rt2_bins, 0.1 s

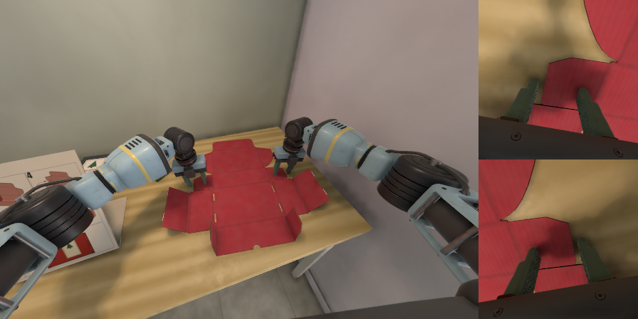R 640 -235 18, 0 10 -99, 8 -99 -10, 50. L 615 118 18, 1 -9 -100, 8 -99 9, 51. Base. Camera 196 -8 517, 73 -7 -68, -10 -100 0

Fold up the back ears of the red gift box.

0 128 128 127 128 128 128 140 128 128 127 128 128 128 138 128 128 128
